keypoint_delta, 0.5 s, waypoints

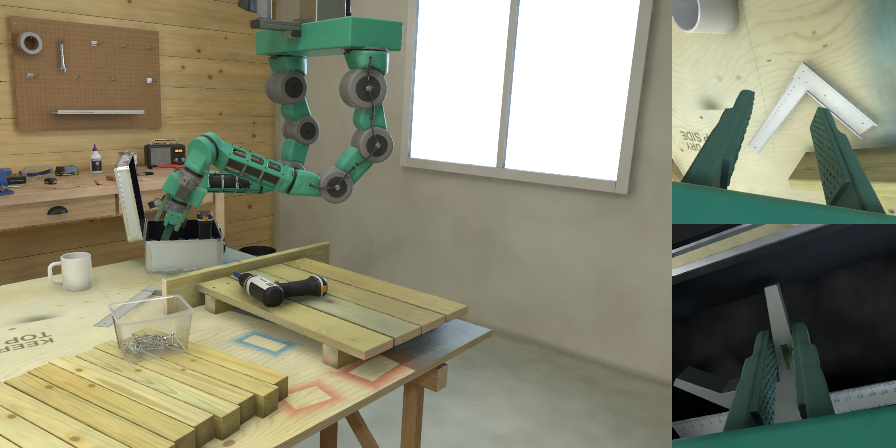R -571 525 1955, -37 93 -9, -24 0 97, 15. L -469 376 1660, -47 88 -7, 87 47 12, 50. Base. Camera 571, 1 21 98, 100 -3 0

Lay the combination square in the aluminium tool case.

R500538501497500513504500486 L500500500499500501499500500 B500500500
